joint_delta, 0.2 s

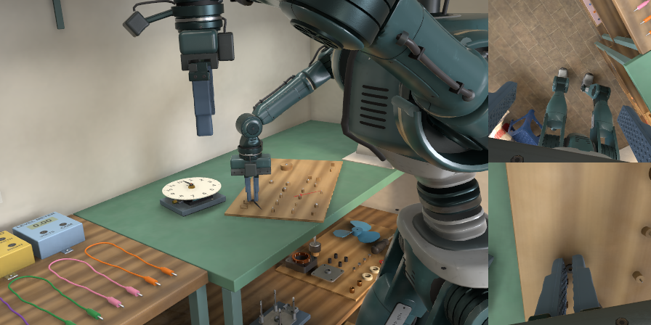R joints -8 85 -25 102 77 -59 111, 315 -484 23, 0 0 -100, -100 7 0, 8. L joints 126 38 -98 105 -59 97 -114, 392 140 410, 0 0 -100, 0 -100 0, 110. Torso joints 448. Base. Camera 352 837 571, -1 -95 -32, -100 3 -5

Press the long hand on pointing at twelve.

R492553504524542515506492 B500500500
